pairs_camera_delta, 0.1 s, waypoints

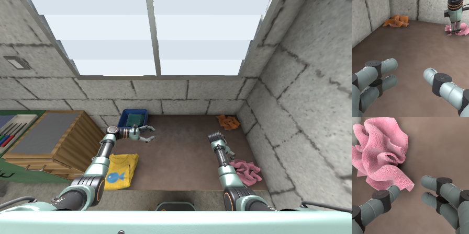R 348 295 778, 51 74 44, -86 48 20, 26, tips 0 -22 146, 12 21 147, -12 21 146. L -152 112 776, 92 7 39, 21 75 -63, 32, tips 0 25 146, 12 -24 146, -12 -24 146. Base. Head 0 50. Camera 858, 0 -64 -77

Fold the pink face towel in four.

R: position x=-2 y=+2 z=+9 rotation rx=-7.5 ry=-8.0 rz=-6.3 grip=+1 thumb thumb_x=+0 thumb_y=+0 thumb_z=-1 index index_x=+0 index_y=+0 index_z=+0 middle middle_x=+0 middle_y=+1 middle_z=+0 | L: position x=+0 y=-1 z=+0 rotation rx=+0.2 ry=-0.3 rz=+0.4 grip=+1 thumb thumb_x=+0 thumb_y=+0 thumb_z=+0 index index_x=+0 index_y=+0 index_z=+0 middle middle_x=+0 middle_y=+1 middle_z=+0 | base forward=+0 left=+0 turn_left=+0.0 | head pan=+0.0 tilt=-0.9
